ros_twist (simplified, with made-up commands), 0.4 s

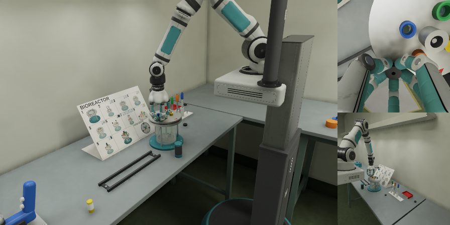R 427 286 181, 0 0 -100, -99 -13 0, 21, tips 0 -17 147, 16 -5 146, 11 15 147, -12 16 146, -19 -5 146. Base. Camera -311 1147 673, 57 -73 -38, -79 -61 -4

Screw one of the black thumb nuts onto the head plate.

twist: {linear: {x: -0.006, y: -0.002, z: -0.001}, angular: {x: 0.01, y: -0.02, z: -1.99}}
gripper: {position: 0.006}
thumb: {thumb_x: 0.000, thumb_y: 0.000, thumb_z: 0.000}
index: {index_x: 0.000, index_y: 0.000, index_z: 0.000}
middle: {middle_x: 0.000, middle_y: 0.000, middle_z: 0.000}
ring: {ring_x: 0.000, ring_y: 0.000, ring_z: 0.000}
little: {little_x: 0.000, little_y: 0.000, little_z: 0.000}
cmd_vel: {linear: {x: 0.000, y: 0.000}, angular: {z: 0.000}}
